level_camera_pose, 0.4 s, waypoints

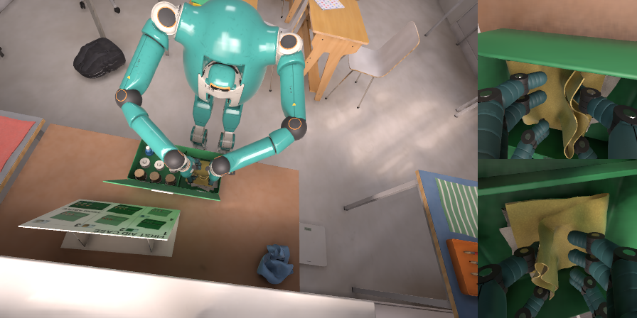R -20 969 389, 32 93 19, 11 -24 96, 22, tips 0 -20 145, 12 19 146, -12 19 146. L 51 970 385, -10 97 24, -11 23 -97, 23, tips 0 20 145, 12 -19 146, -12 -19 146. Base. Camera 1028, 17 89 43, 98 -18 0
R495742347532593519511476596022t500500500i500500500m500500500 L513742346490597524489523403023t500500500i500500500m500500500 B500500500

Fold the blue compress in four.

R495742346532594515511480597023i500501500 L513742345490598519488518402023m500499500
